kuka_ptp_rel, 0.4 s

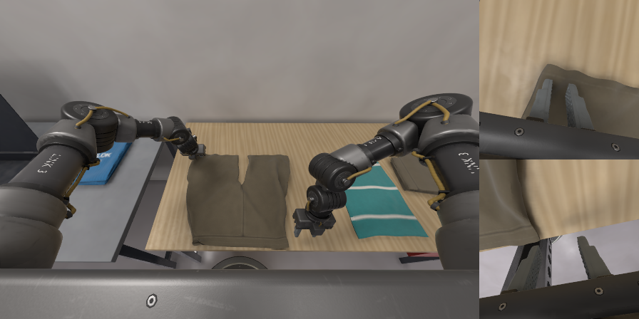R joints 89 30 -126 138 -62 -15 11, 269 -232 892, -21 0 -98, 0 -100 0, 50. L joints 83 21 -123 74 -41 -17 -36, 669 222 839, 42 1 -91, 0 -100 -1, 20. Torso joints 809. Base. Head 0 52. Camera 125 0 1498, 62 0 -79, 0 -100 0

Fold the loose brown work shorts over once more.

L: PTP_REL {A1 -0.99, A2 -0.30, A3 -0.14, A4 -1.03, A5 0.81, A6 -0.07, A7 -0.54}
